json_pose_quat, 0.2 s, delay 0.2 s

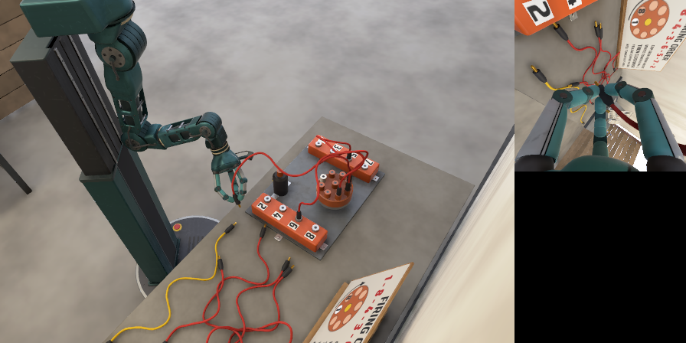R 329 -178 175, 25 -80 -55, -9 -58 81, 11, tips 0 -11 152, 15 8 151, -11 7 149. Base. Camera 468 -910 1180, -5 64 -77, 100 -1 -8
{"arm": {"position": [0.329, -0.178, 0.175], "rotation": [0.458, 0.879, 0.015, 0.132], "gripper": 0.011, "thumb": [0.000, -0.011, 0.152], "index": [0.015, 0.008, 0.151], "middle": [-0.011, 0.007, 0.149]}, "base": [0.000, 0.000, 0.000]}

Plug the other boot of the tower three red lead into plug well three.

{"arm": {"position": [0.321, -0.123, 0.208], "rotation": [0.415, 0.896, -0.072, 0.139], "gripper": 0.000, "thumb": [0.000, -0.007, 0.150], "index": [-0.004, -0.003, 0.139], "middle": [0.005, -0.003, 0.138]}}
